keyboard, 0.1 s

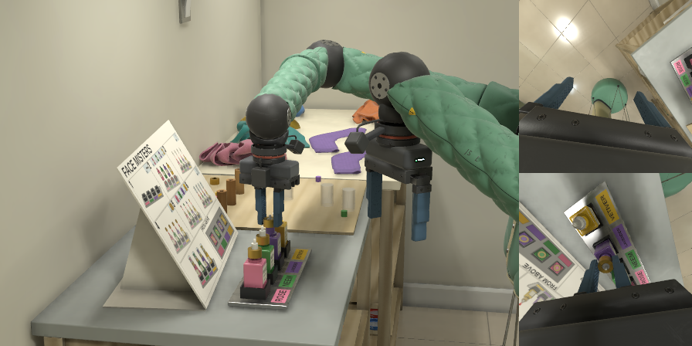R 13 535 1639, 0 100 0, 88 0 -48, 25. L 198 407 1234, 0 100 0, -41 0 91, 110. Camera 642, 0 26 97, 100 1 0

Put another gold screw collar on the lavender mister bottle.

R> f2 w1 e2 x25
